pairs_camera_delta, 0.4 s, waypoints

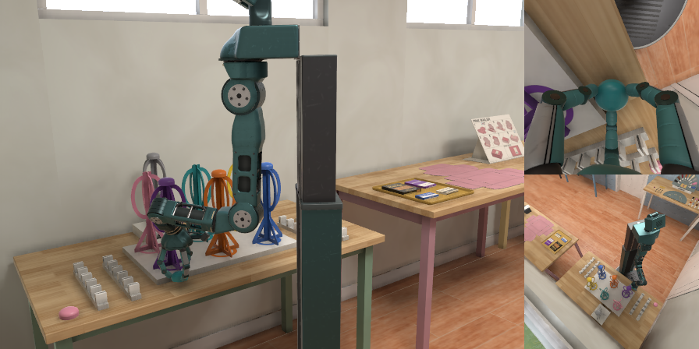R -268 319 1571, 3 97 22, -44 21 -87, 46, tips 0 -32 152, 28 16 152, -26 15 152. Base. Camera 1416, -2 -97 -22

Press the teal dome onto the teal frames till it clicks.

position x=-127 y=-87 z=-19 rotation rx=+2.3 ry=-14.5 rz=-4.7 grip=-14 thumb thumb_x=+0 thumb_y=+16 thumb_z=-6 index index_x=-20 index_y=-12 index_z=-8 middle middle_x=+19 middle_y=-12 middle_z=-8
